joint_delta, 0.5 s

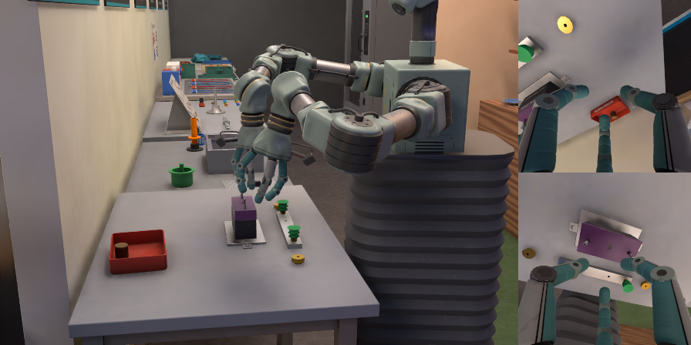R joints 102 -2 -101 85 -106 96 -33, 458 98 149, 0 -1 -100, -3 -100 1, 54, tips 0 -35 146, 30 18 146, -30 18 146. L joints 83 63 -71 134 -147 125 124, 428 311 182, 32 10 -94, -19 98 4, 54, tips 0 35 147, 30 -17 147, -30 -17 147. Torso joints 387. Base. Camera 311 1575 579, 9 -96 -27, -100 -9 -1

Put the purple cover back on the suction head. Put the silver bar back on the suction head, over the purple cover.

R496604523679463511819500t500500500i500500500m500500500 L440335518528565583655499t500500500i500500500m500500500 B500500500
